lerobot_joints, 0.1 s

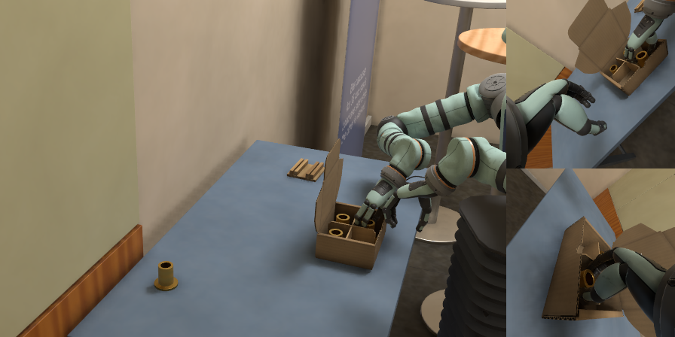R joints 67 26 -62 113 58 -98 75, 454 56 47, 20 -8 -98, 73 68 10, 30, tips 12 17 104, 18 61 105, 3 59 104. L joints 45 98 -27 133 103 -67 51, 422 271 172, 0 0 -100, -91 42 0, 39, tips 13 -14 104, 18 -65 105, 3 -65 105. Torso joints 230. Base. Camera 765 1458 832, -2 -91 -42, -100 0 4
{"right_j1.pos": 67.0, "right_j2.pos": 26.1, "right_j3.pos": -62.2, "right_j4.pos": 113.0, "right_j5.pos": 57.5, "right_j6.pos": -97.8, "right_j7.pos": 74.5, "right_grip.pos": 37, "right_thumb_x.pos": 11.6, "right_thumb_y.pos": 17.4, "right_thumb_z.pos": 104.4, "right_index_x.pos": 18.1, "right_index_y.pos": 60.5, "right_index_z.pos": 105.2, "right_middle_x.pos": 3.1, "right_middle_y.pos": 59.0, "right_middle_z.pos": 104.3, "left_j1.pos": 45.4, "left_j2.pos": 98.3, "left_j3.pos": -26.6, "left_j4.pos": 132.8, "left_j5.pos": 102.8, "left_j6.pos": -67.3, "left_j7.pos": 50.6, "left_grip.pos": 48, "left_thumb_x.pos": 12.6, "left_thumb_y.pos": -13.6, "left_thumb_z.pos": 104.2, "left_index_x.pos": 17.6, "left_index_y.pos": -65.0, "left_index_z.pos": 105.5, "left_middle_x.pos": 3.1, "left_middle_y.pos": -64.7, "left_middle_z.pos": 104.9, "t1.pos": 230.1, "forward.pos": 0.0, "left.pos": 0.0, "turn_left.pos": 0.0}

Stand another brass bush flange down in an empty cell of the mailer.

{"right_j1.pos": 69.2, "right_j2.pos": 26.5, "right_j3.pos": -60.2, "right_j4.pos": 114.4, "right_j5.pos": 62.0, "right_j6.pos": -101.2, "right_j7.pos": 76.2, "right_grip.pos": 43, "right_thumb_x.pos": 11.5, "right_thumb_y.pos": 14.3, "right_thumb_z.pos": 104.3, "right_index_x.pos": 18.1, "right_index_y.pos": 63.5, "right_index_z.pos": 105.2, "right_middle_x.pos": 3.1, "right_middle_y.pos": 61.3, "right_middle_z.pos": 104.4, "left_j1.pos": 45.4, "left_j2.pos": 98.4, "left_j3.pos": -26.5, "left_j4.pos": 132.8, "left_j5.pos": 102.8, "left_j6.pos": -67.2, "left_j7.pos": 50.6, "left_grip.pos": 48, "left_thumb_x.pos": 12.5, "left_thumb_y.pos": -13.9, "left_thumb_z.pos": 104.2, "left_index_x.pos": 17.5, "left_index_y.pos": -65.4, "left_index_z.pos": 105.5, "left_middle_x.pos": 3.2, "left_middle_y.pos": -64.4, "left_middle_z.pos": 104.8, "t1.pos": 230.2, "forward.pos": -0.2, "left.pos": 0.0, "turn_left.pos": 0.0}
